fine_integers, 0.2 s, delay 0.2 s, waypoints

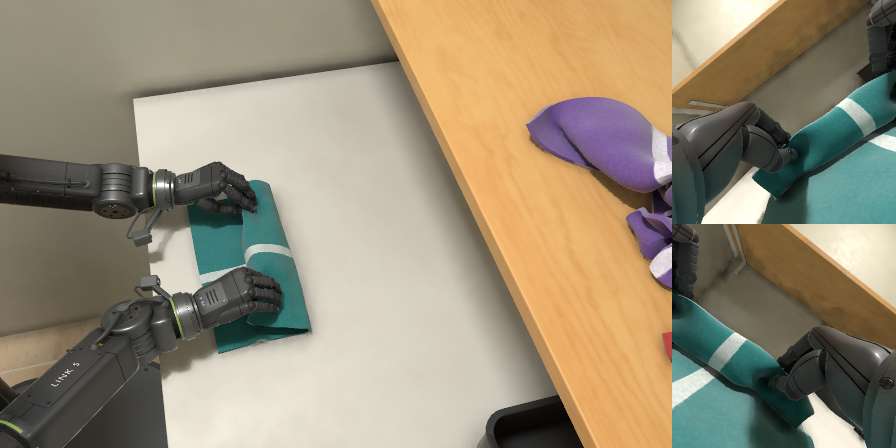R 431 -15 46, 75 19 -64, 64 5 77, 6, tips 13 24 104, 18 43 106, 3 42 108, -11 39 103, -23 40 92. L 425 139 47, 75 -16 -64, -64 2 -76, 1, tips 14 -29 103, 19 -43 106, 2 -43 108, -11 -40 103, -23 -40 92. Base. Camera 383 -490 851, 17 57 -81, 97 -24 4
43145,-1516,4577,16266,18648,9578,596,1345,2384,10393,1848,4277,10573,265,4205,10765,-1062,3924,10273,-2322,3985,9211,42488,13884,4693,-16563,18281,-9370,120,1377,-2909,10337,1857,-4292,10578,225,-4285,10752,-1118,-3997,10310,-2322,-3961,9202,0,0,0

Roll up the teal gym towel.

41569,-1640,4577,16319,18665,9517,0,1865,6449,8098,1355,1637,9054,552,2556,9718,-910,3240,9880,-2356,4052,9200,40912,13760,4693,-16894,18706,-9056,0,1850,-6755,7903,1369,-1657,8998,519,-2727,9761,-1035,-3782,10170,-2319,-3958,9201,-30,0,0
